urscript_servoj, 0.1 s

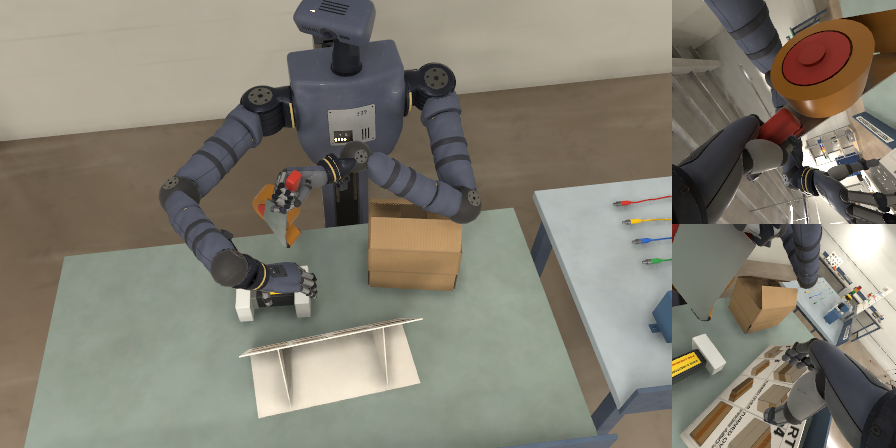R joints 87 44 -71 72 120 -95 -73, 554 -225 1097, 0 2 -100, -28 96 2, 78, tips 15 1 124, 21 93 125, 4 93 125, -12 94 122, -27 95 107. L joints 67 4 -62 119 27 -51 -34, 437 -214 1236, 85 -50 -18, 48 86 -16, 0, tips 40 -72 100, 19 -34 76, 5 -33 74, -9 -29 70, -20 -31 77. Torso joints 720. Base. Camera 1299 -177 2273, -62 6 -79, 15 99 -4
servoj([1.5169, 0.7687, -1.2462, 1.2587, 2.0935, -1.6636, -1.2656]) # right
rq_move(49) # right
set_thumb([0.015, 0.001, 0.124]) # right
set_index([0.021, 0.093, 0.125]) # right
set_middle([0.004, 0.093, 0.125]) # right
set_ring([-0.012, 0.094, 0.122]) # right
set_little([-0.027, 0.095, 0.107]) # right
servoj([1.1753, 0.0728, -1.0745, 2.0743, 0.4742, -0.8957, -0.6001]) # left
rq_move(255) # left
set_thumb([0.040, -0.072, 0.100]) # left
set_index([0.019, -0.034, 0.076]) # left
set_middle([0.005, -0.033, 0.074]) # left
set_ring([-0.009, -0.029, 0.070]) # left
set_little([-0.020, -0.031, 0.077]) # left
set_torso([0.720])
set_base([0.000, 0.000, 0.0000])

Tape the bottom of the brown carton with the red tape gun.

servoj([1.5163, 0.7735, -1.2450, 1.2650, 2.0943, -1.6623, -1.2650]) # right
rq_move(48) # right
set_thumb([0.015, 0.001, 0.125]) # right
set_index([0.021, 0.094, 0.125]) # right
set_middle([0.004, 0.094, 0.125]) # right
servoj([1.1787, 0.0683, -1.0720, 2.0717, 0.4815, -0.9036, -0.5946]) # left
set_thumb([0.036, -0.088, 0.086]) # left
set_index([0.020, -0.034, 0.074]) # left
set_middle([0.005, -0.034, 0.071]) # left
set_ring([-0.009, -0.029, 0.068]) # left
set_little([-0.018, -0.030, 0.073]) # left
set_base([-0.031, -0.002, 0.1205])
